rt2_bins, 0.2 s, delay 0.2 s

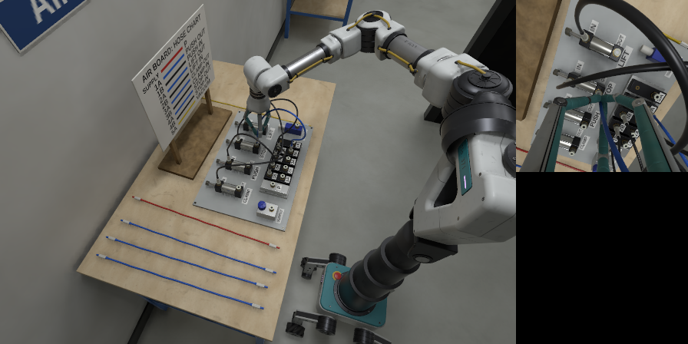R 571 -323 963, 1 0 -100, -99 11 -1, 0, tips 0 -7 200, 3 0 199, -5 7 200. Base. Camera 330 417 1841, 18 -53 -83, -95 -31 -1

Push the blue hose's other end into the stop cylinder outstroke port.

0 127 128 129 128 128 128 255 128 128 128 129 129 128 128 128 128 128 128 128
